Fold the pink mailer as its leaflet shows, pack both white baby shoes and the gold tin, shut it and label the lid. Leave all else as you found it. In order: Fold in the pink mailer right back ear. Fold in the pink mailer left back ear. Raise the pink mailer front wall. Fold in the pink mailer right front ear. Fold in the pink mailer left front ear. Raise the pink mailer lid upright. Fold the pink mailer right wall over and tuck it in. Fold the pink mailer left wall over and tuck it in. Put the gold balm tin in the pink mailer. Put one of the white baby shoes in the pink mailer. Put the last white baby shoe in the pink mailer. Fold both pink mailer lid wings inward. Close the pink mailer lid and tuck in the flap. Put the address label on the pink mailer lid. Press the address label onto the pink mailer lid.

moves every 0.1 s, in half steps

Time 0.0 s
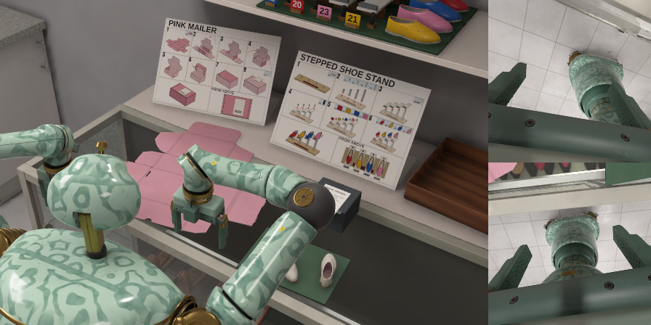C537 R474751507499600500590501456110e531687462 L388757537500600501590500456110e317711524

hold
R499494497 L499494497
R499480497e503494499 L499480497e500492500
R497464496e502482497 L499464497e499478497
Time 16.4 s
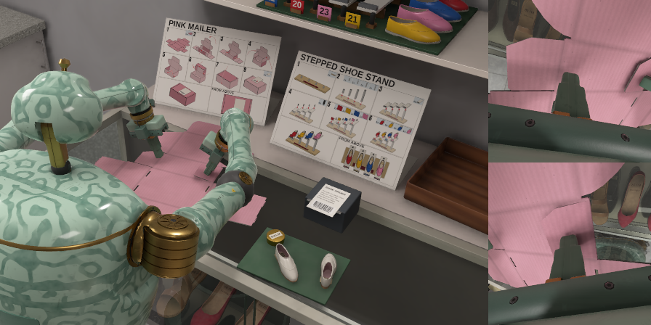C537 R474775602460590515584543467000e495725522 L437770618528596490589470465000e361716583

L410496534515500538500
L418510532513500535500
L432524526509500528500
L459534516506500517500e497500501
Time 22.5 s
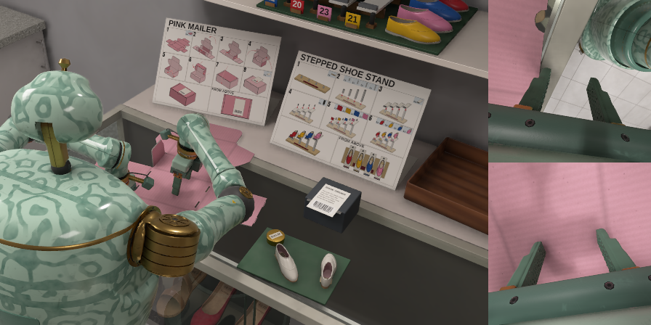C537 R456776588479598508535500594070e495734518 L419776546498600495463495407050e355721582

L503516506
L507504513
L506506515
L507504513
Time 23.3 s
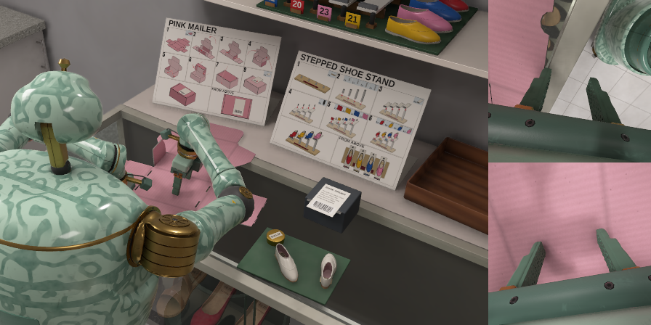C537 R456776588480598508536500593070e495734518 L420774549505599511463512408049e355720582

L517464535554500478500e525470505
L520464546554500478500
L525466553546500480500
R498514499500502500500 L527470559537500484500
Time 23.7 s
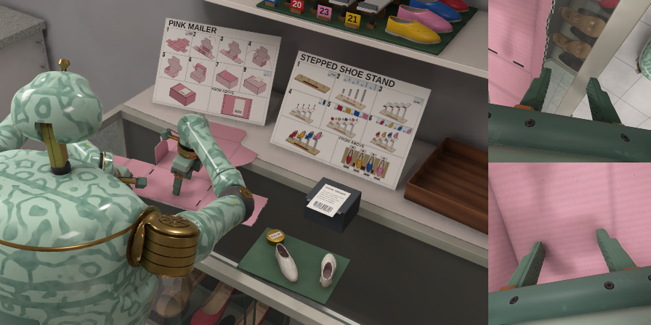C537 R456776588480598508535500594070e495734518 L422768556517590541467544416049e360714583

L527476561525500489500
L526476563516500493500
L525466565508500498500
L524456564502500501500
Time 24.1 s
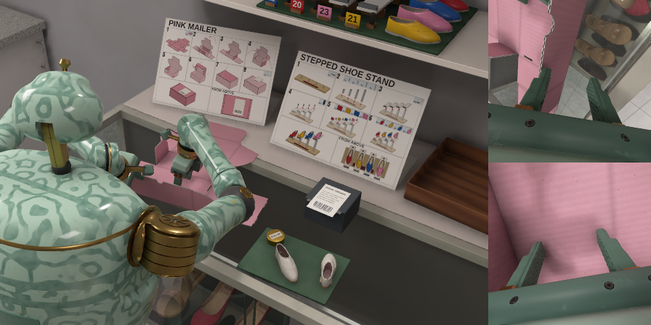C537 R456776588480598508536500593070e495734518 L428761570521583551469555423050e358712583

L520462550491500504500
L513488530476502505485e479506500
L506518515446508497500e446544495
L502536505424514489482e425566487
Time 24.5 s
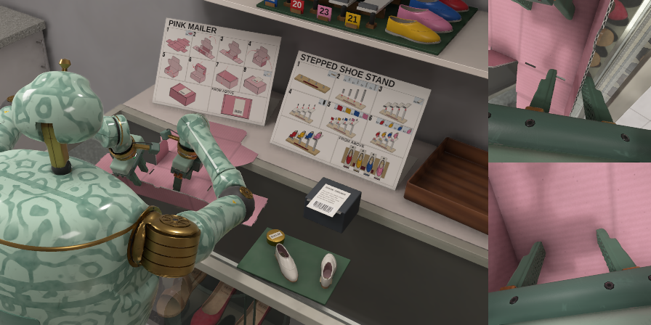C537 R456776588480598508536500593070e495734518 L431759575522594525466532412021e351713583

L497542501444510489500
L495530493478504494500
L497516489
L498508495500500500482
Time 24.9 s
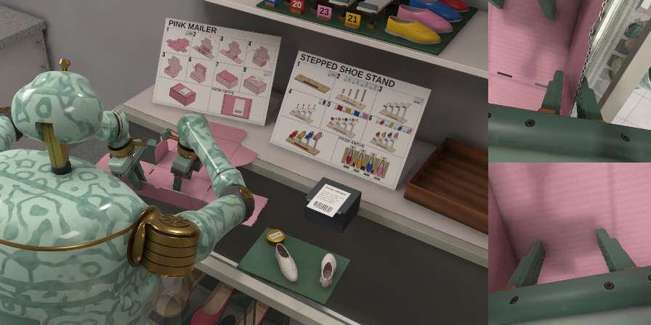C537 R456776588480598508536500593070e495734518 L430764574526596508463518409006e344720581

L498504495
R500506500 L493506487
R500468500 L493506487
R501420498
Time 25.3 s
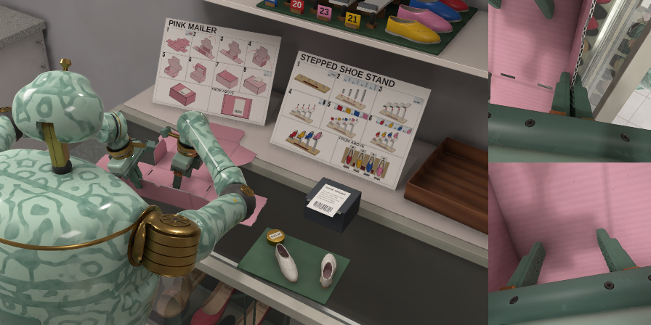C537 R456774588480598507536500593070e496733519 L430764573527596510463520409003e344720581

R505390491
R511392476503502499497 L497508494
R524428445506502497500
R537466413509500496497e583502443 L498510495
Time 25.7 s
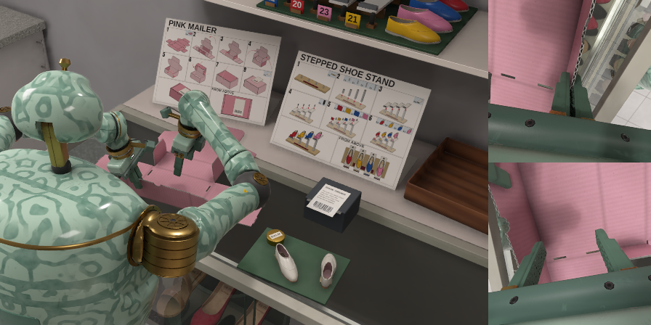C537 R460754580482598512537496593064e504723518 L430764573527596510463520409003e344720581

R546492395509500496500e588518426
R545500392509500496500e583516418
R545502392509500496500e577512412
R544504394509500496496e568510408
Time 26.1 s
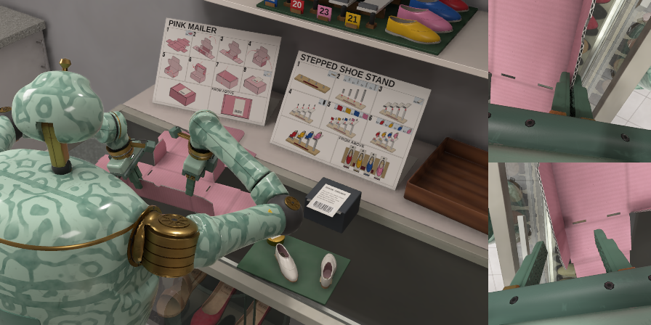C537 R469753558485597520536486592060e522726501 L430764573527596510463520409003e344720581

R534518395506500497500e555516407
R519530401504500497500
R503536426501500498500
R493534455500500500500
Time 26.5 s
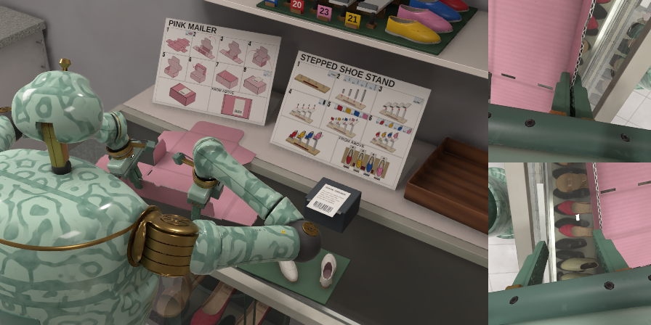C537 R473758542487596524536482592060e531730484 L430764573527596510463520409003e344720581

R493522480
hold
hold
hold
R497530501498502499500
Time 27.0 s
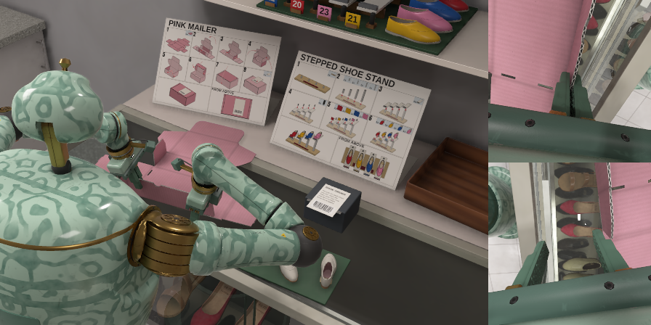C537 R472761539487596524536482592060e531732482 L430764573527596510463520409003e344720581

R498554508497504501500
R507538532
R519504556e485512523
R506488570
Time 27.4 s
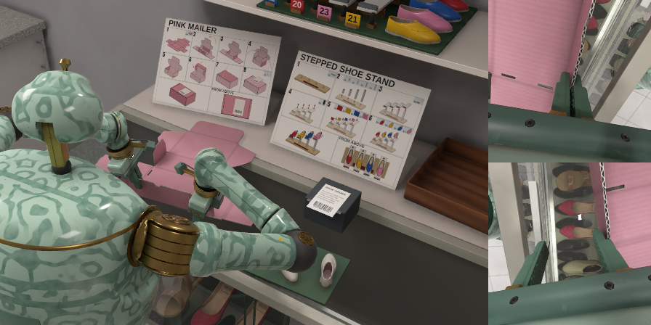C537 R473768544487596523538484591060e528737483 L430764573527596510463520409003e344720581

R486488570
R466490568
R454492561503500499500
R443496544
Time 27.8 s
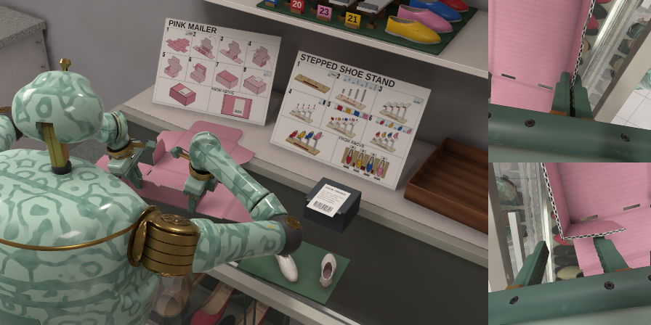C537 R468766559487597523538484591060e521736496 L430764573527596510464520409003e344720581

R434500523502500501482 L498510495496500500500
R443500512503500504500e468512528
R456500512503498506464
R446500522504498509500 L498510495
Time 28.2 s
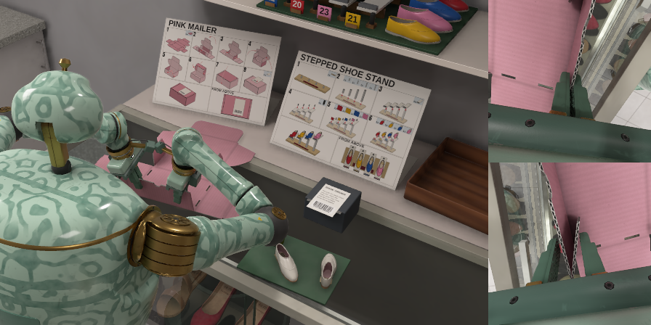C537 R457766563485596524538483591016e514738503 L430764573527596510464520409003e344720581

R429500531504498509500
R443500523
R477498508502500501484
R497500496
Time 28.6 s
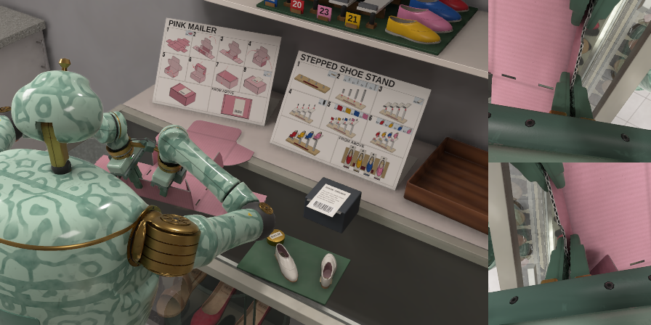C537 R446766567481595525537483591003e507739508 L430764573527596510464520409003e344720581

R500498496 L499510490496502500527
R500498496499502502500
hold
hold
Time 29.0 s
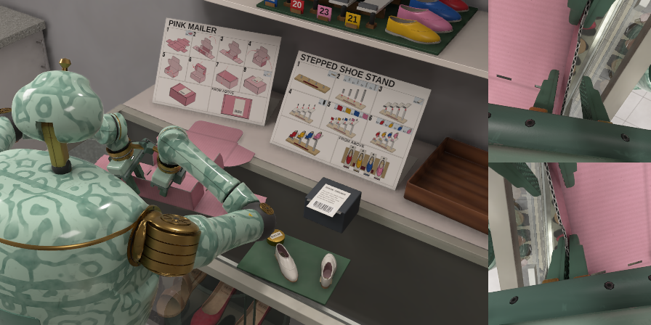C537 R446766567481595526538483591003e508739508 L430766572527596508463518409030e344721581

R501502498 L495498502500500500505
R501506498 L470498517
R500508500 L441498536500502500505
R500508500 L425498543
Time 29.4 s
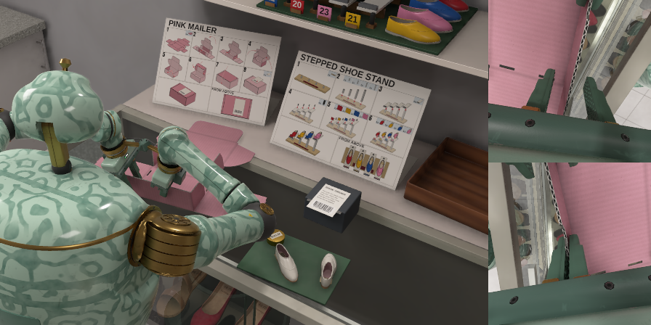C537 R446766567481595526537482591003e508739508 L423765576527596508463518409040e336721580

L428498547499502502500
L448496556
L474492563500502500500
L512490557
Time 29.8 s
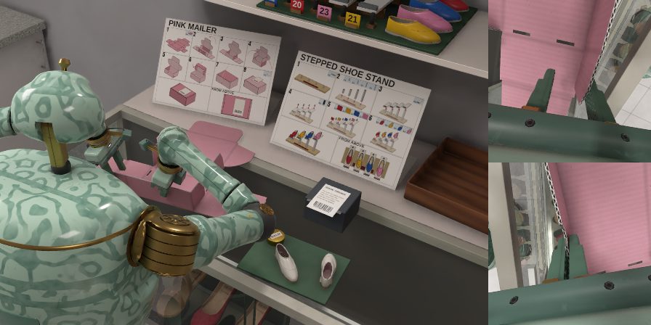C537 R446766567481595526537482591003e508739508 L413765586527596507462517409040e325719577

L544490548
L567490531
L573492513
L570496489
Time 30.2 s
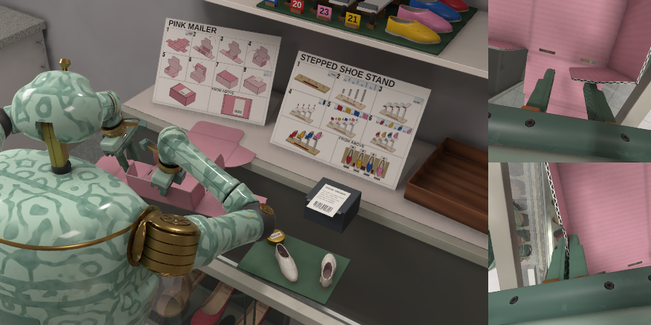C537 R446766567481595526538482591003e508739508 L424762594527596507461517409040e337719580

L563500469
L542504450
L517506445
L494496494
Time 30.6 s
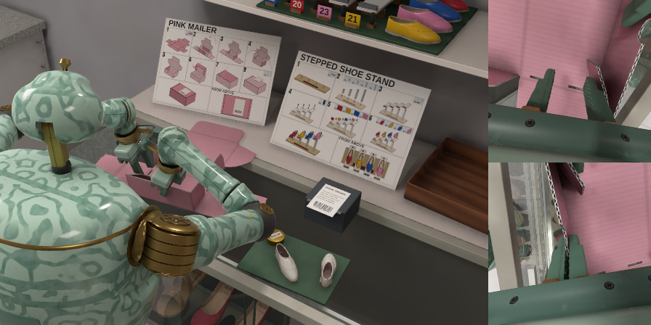C537 R446766567481595526538482591003e508739508 L433763586527596508462518409040e346719582

L481480549500500500514
L475450557
L478426536499500502520
L496434539498498508500
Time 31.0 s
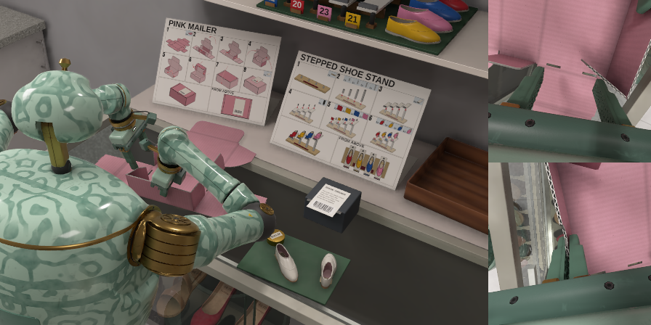C537 R446766567481595526538482591003e508739508 L428754594526596508461518409068e342714582

L518460561498498515511
R502508501490500506500 L534490579497498521500
R504508505482500508500 L539510586498498524509
R503510506478500511500 L540522587499498522500
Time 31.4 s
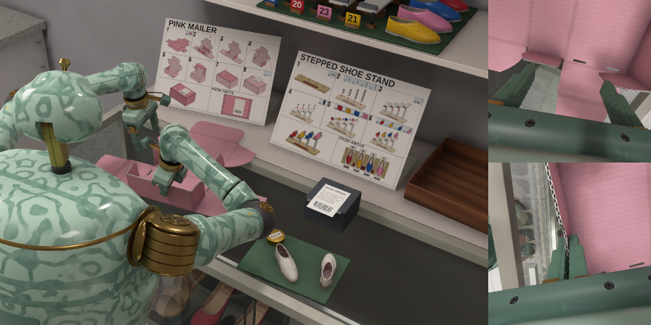C537 R446766568479596521538488592003e507738509 L434750609513599505461510409088e359708584

R503510506481500510500e488500509 L538530579500498521500
R503510504487500507500 L523536549502498513500
L509538521
R499510497 L501526507
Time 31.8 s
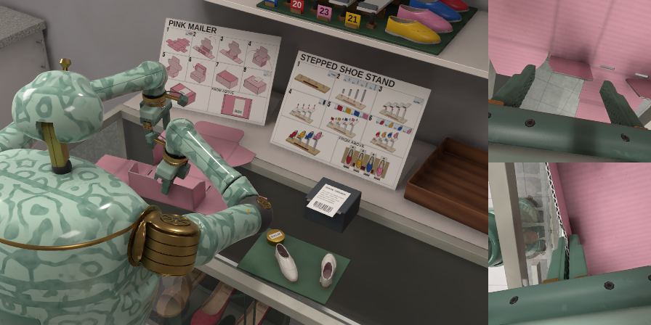C537 R447766569475596512538498592003e506736511 L439756620503600505461506408088e375709581

L501510503
hold
hold
L500534500
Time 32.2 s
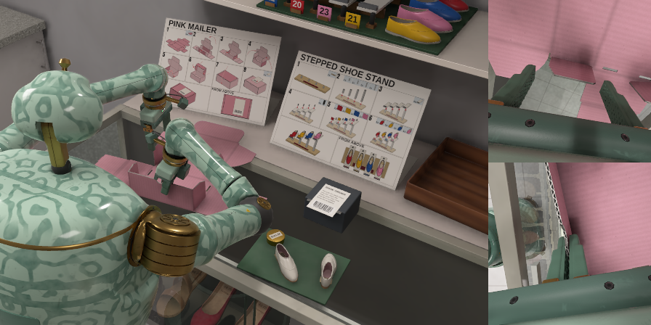C537 R447766569475596513539498592003e506736511 L439758621503600506461506408088e375710581

L500566500
L500566500499500502500
L499542497
L495516488
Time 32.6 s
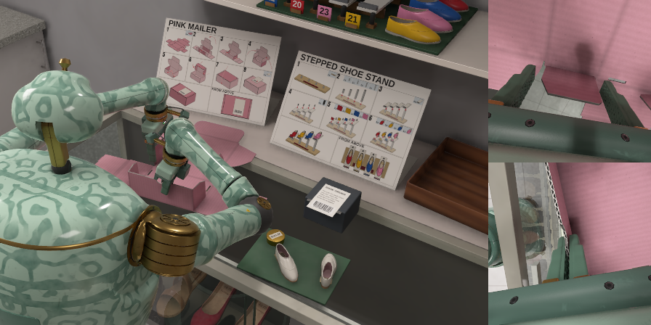C537 R447766569475596512539498592003e506736511 L439769621503600505461506408088e376716580

L491498479
L489478475
L490468474
L489464471497500501500
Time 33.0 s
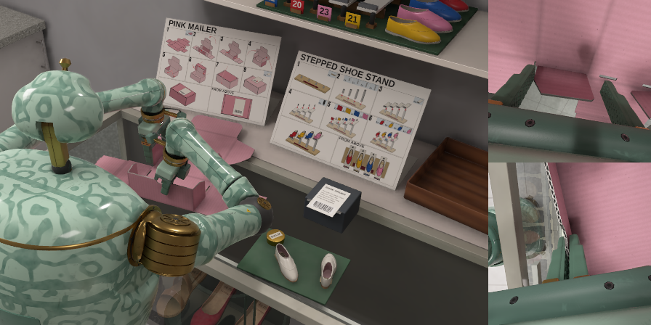C537 R447766569475596512538498593003e506736511 L438767617503600506461507408089e370715582

L488466468495500502500
L486466464491500504500
L483470461485500506500
L484474459483500506500
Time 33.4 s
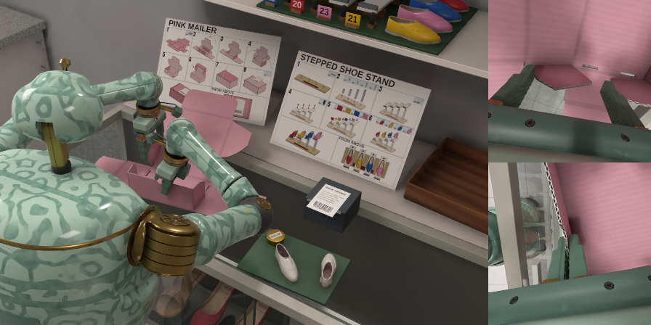C537 R447766568474596512537499593003e506737511 L435759610502600502461502408089e366711583

L482480455483500506500
L481488452484500507500
L481496452487500507500
L481506452
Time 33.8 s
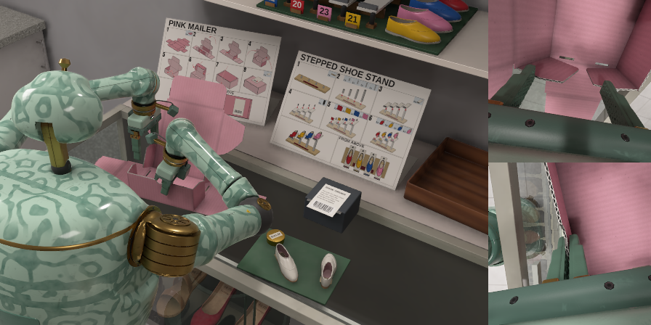C537 R447766568474596512537498593003e506737511 L431755601498600494462493408088e363707583

L482514455
L487520470501500498500
L494520490506500497500
L498520499508500498500
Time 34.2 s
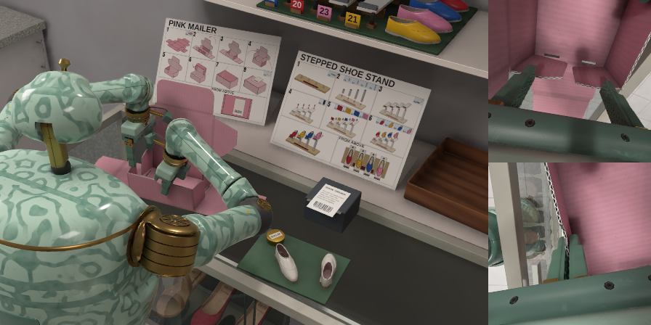C537 R447766568474596512537498593003e506737510 L428755595499600496462496408088e357708584

L500518500505500498479
hold
hold
hold
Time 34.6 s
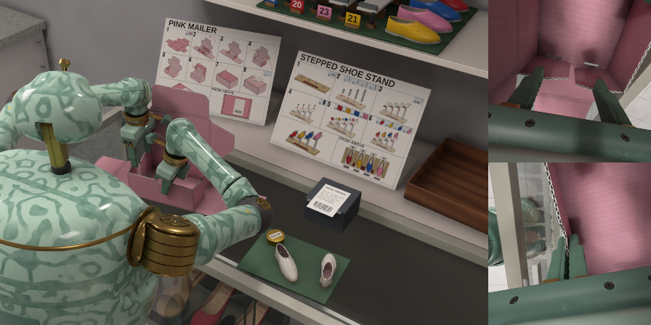C537 R447766568474596512537499593003e506737511 L429757595501600501462502408067e356709584

R502510501498502499517
R502506501 L502516501
R503492502500504500507 L504522500
R513444498500508500500
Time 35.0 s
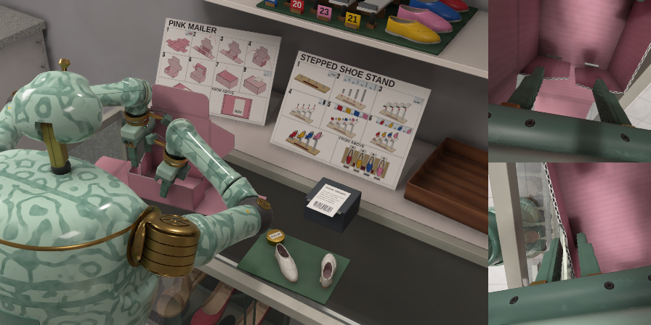C537 R447766568475596512538499592021e506736511 L429757595501600502462502408066e356709584

R528408495497516498506
R552418490493540496500
R570454486487564495505e549438482
R580482485484576496500e548452472
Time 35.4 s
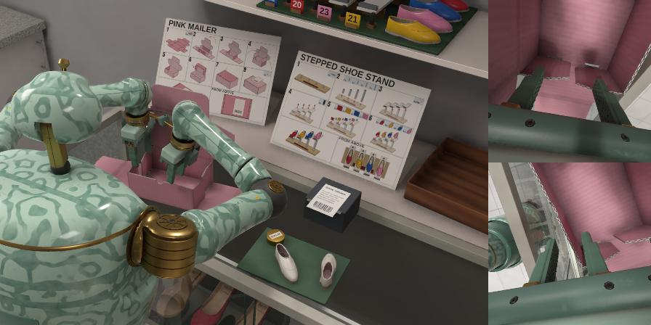C537 R456751566480597513562502578032e515722510 L429757595501600502462502408066e357709584

R579494487484580496506e543456469
R577498486484580496500e538456469
R575498485484580496505e533456470
R578498484482580495500e530456471
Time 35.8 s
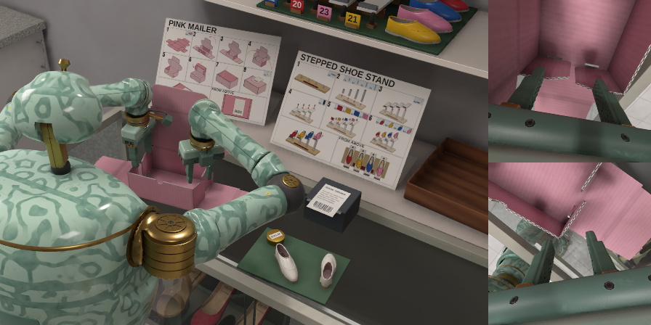C537 R473750562491599511595506530043e523713503 L429757595501600502462502408066e357709584

R578498484483578493506e524458474
R585502484485578494500
R592508483485574494500
R605526485489552496500
